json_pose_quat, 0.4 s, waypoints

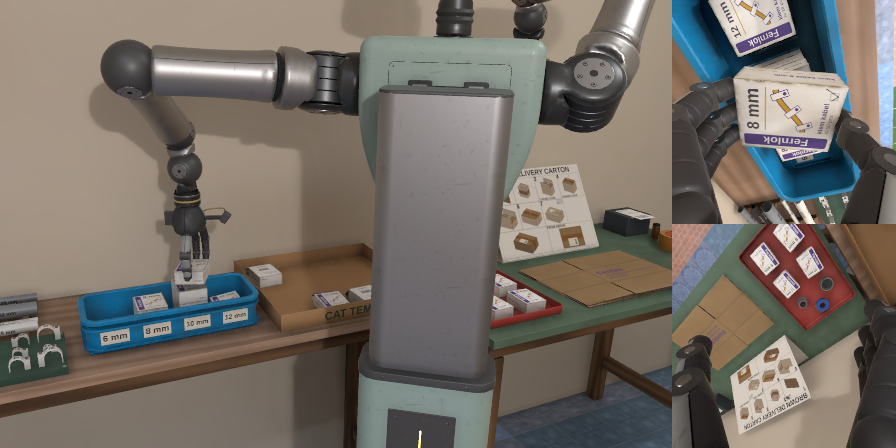R 535 -161 1292, 0 0 -100, 0 100 0, 126, tips 0 -75 145, 23 74 147, 0 74 147, -23 74 147. L 164 570 952, 1 -2 -100, -97 -23 -1, 80, tips 0 52 145, 23 -45 147, 0 -45 147, -23 -45 147. Base. Camera -1098 -35 1488, 93 19 -30, 21 -98 2
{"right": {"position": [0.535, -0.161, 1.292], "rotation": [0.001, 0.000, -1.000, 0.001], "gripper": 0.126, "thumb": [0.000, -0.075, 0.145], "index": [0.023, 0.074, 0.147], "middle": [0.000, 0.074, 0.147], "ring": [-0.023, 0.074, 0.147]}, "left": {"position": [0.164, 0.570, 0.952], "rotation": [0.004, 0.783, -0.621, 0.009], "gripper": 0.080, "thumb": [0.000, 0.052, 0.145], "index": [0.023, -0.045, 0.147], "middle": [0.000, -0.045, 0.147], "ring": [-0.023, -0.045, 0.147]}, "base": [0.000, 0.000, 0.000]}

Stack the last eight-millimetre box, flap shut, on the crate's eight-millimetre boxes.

{"right": {"position": [0.535, -0.161, 1.293]}, "left": {"position": [0.105, 0.658, 0.950], "rotation": [0.004, 0.879, -0.477, 0.007], "gripper": 0.065, "thumb": [0.000, 0.043, 0.146], "index": [0.023, -0.040, 0.147], "middle": [0.000, -0.041, 0.147], "ring": [-0.023, -0.039, 0.147]}}
